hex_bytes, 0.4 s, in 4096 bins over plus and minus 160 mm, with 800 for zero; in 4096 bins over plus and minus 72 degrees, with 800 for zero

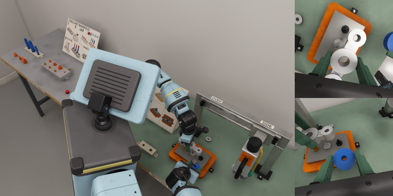R 204 1105 604, 53 59 61, 75 0 -66, 47. L 196 1103 727, 15 99 -8, -44 0 -90, 54. Base. Camera 1248, -2 71 70, 100 3 0

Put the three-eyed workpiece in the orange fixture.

800800800800800800AAF8A072694E7FE7FB7F59AA800800800
